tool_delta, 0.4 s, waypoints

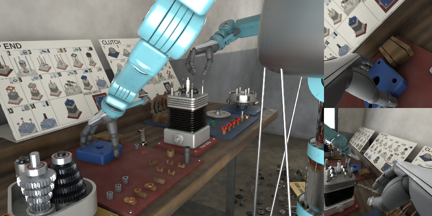R 133 129 1097, -14 86 -49, -98 -19 -5, 21, tips 15 29 125, 21 65 125, 4 65 125. L -173 320 823, 1 100 -1, 84 -1 -54, 92, tips 23 -7 127, 21 -117 118, 2 -112 124. Base. Camera 340, 0 23 97, 100 1 0

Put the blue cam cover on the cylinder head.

R500500500500500500499t501501500i500500500m500500500 L499499495501500500485t498454493i500503501m502531501 B500500500
